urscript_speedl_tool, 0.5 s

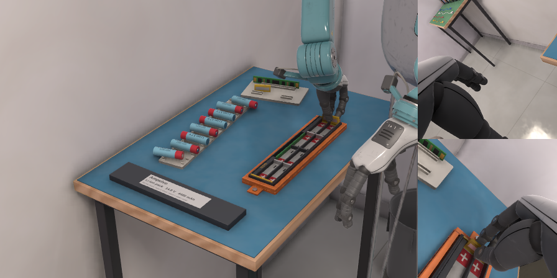R 253 705 1293, 5 100 7, 57 -9 82, 0, tips 15 42 123, 22 54 125, 3 54 124. L 230 602 821, 0 100 0, 80 0 60, 96, tips 15 12 123, 21 -106 124, 4 -106 125. Base. Camera 736, -2 51 86, 100 3 0

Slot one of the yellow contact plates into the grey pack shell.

speedl(in_tool([0.000, -0.002, 0.013, 0.00, 0.03, 0.01]), a=5) # right
rq_move(255) # right
set_thumb([0.000, 0.000, 0.000]) # right
set_index([0.000, 0.000, 0.000]) # right
set_middle([0.000, 0.000, 0.000]) # right
speedl(in_tool([0.000, 0.000, 0.000, 0.00, 0.00, 0.00]), a=5) # left
rq_move(0) # left
set_thumb([0.000, 0.000, 0.000]) # left
set_index([0.000, 0.000, 0.000]) # left
set_middle([0.000, 0.000, 0.000]) # left
set_base([0.000, 0.000, 0.000])
